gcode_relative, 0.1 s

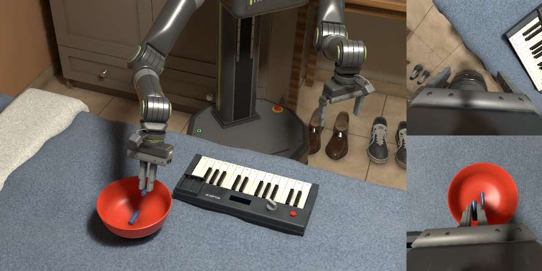R 582 -620 691, 30 -29 -91, -71 -71 0, 12. L 596 -34 752, 0 0 -100, 0 -100 0, 110. Camera 1656 -922 1749, -71 31 -63, 40 92 0

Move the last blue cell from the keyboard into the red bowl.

T1 G91 G1 X0.5 Y-4.8 Z0.3 A-0.1 B0.1 C0.0 S0.2
